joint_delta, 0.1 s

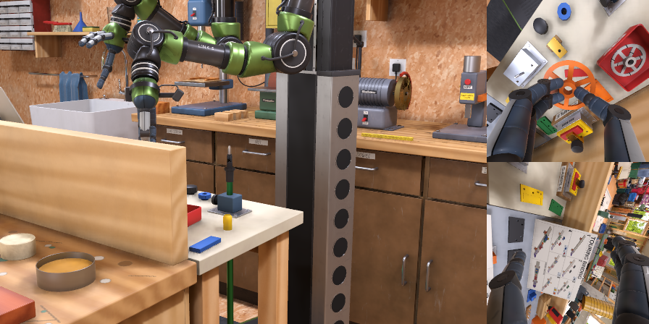R joints 12 -8 134 1 -110 -47, 498 -231 308, 71 34 -61, 44 47 77, 126, tips 0 -75 146, 12 74 147, -12 74 147. L joints -19 9 92 -35 -91 -106, 537 131 139, -3 -6 -100, 52 85 -7, 13, tips 0 17 144, 12 -15 146, -12 -11 146. Torso joints 843. Base. Camera 1148 1292 380, -59 -78 -21, -80 61 0

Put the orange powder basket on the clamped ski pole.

R500500500499500500500i500500500m500500500 L551438621506470432487t500464477i500531483m500530483 B500500500
